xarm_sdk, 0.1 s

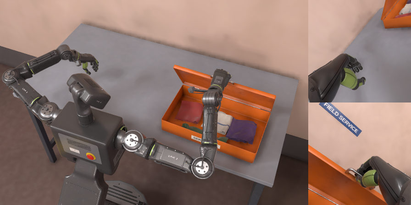R 485 -472 372, 70 -1 -71, 71 0 70, 0, tips 17 43 123, 22 50 125, 4 47 122, -12 46 120, -27 53 110. L 475 254 190, 4 -9 -100, -86 51 -8, 24, tips 15 -27 124, 21 -66 125, 4 -66 125, -12 -67 122, -28 -69 109. Base. Camera -766 -670 1562, 62 27 -74, 38 -93 -2
right.set_servo_cartesian([485.5, -471.9, 371.8, 135.5, 0.6, 89.4])
right.set_gripper_position(0)
right.move_thumb(16.6, 42.6, 123.5)
right.move_index(22.2, 50.4, 125.2)
right.move_middle(4.1, 47.2, 121.9)
right.move_ring(-12.3, 46.4, 120.3)
right.move_little(-26.8, 53.0, 109.8)
left.set_servo_cartesian([475.2, 254.0, 190.0, -175.3, -3.0, -120.7])
left.set_gripper_position(212)
left.move_thumb(15.0, -27.4, 124.1)
left.move_index(20.9, -66.4, 125.2)
left.move_middle(3.8, -66.4, 125.0)
left.move_ring(-12.2, -67.2, 121.9)
left.move_little(-27.8, -68.7, 109.2)
base.move(0.0, 0.0, 0.0)

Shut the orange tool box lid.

right.set_servo_cartesian([456.9, -476.8, 359.2, 137.0, 0.2, 89.0])
right.move_thumb(18.5, 68.5, 110.5)
right.move_index(19.2, 33.7, 116.6)
right.move_middle(5.0, 46.3, 121.3)
right.move_ring(-12.1, 45.4, 119.7)
right.move_little(-26.1, 48.6, 107.9)
left.set_servo_cartesian([474.4, 253.4, 190.6, -175.3, -2.9, -120.7])
left.set_gripper_position(215)
left.move_thumb(14.8, -26.4, 124.3)
left.move_index(20.9, -66.7, 125.2)
left.move_middle(3.7, -67.3, 125.0)
left.move_ring(-12.2, -67.3, 121.9)
left.move_little(-27.4, -68.7, 109.0)
base.move(0.0, 0.1, 0.0)
